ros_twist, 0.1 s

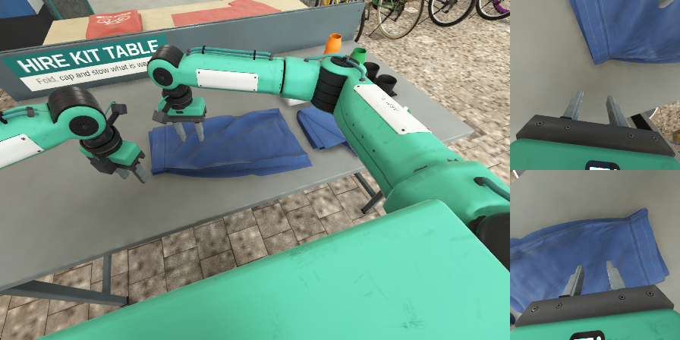R 607 14 82, -3 -1 -100, 34 94 -2, 43. L 513 179 83, 3 -1 -100, -54 -84 -1, 45. Base. Camera 125 -22 541, 55 -18 -82, -32 -95 0

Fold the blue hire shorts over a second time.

right_twist: {linear: {x: 0.028, y: 0.144, z: -0.003}, angular: {x: 0.00, y: 0.04, z: 0.33}}
right_gripper: {position: 0.043}
left_twist: {linear: {x: -0.035, y: -0.018, z: -0.002}, angular: {x: 0.00, y: -0.07, z: 0.56}}
left_gripper: {position: 0.045}
cmd_vel: {linear: {x: 0.000, y: 0.000}, angular: {z: 0.00}}
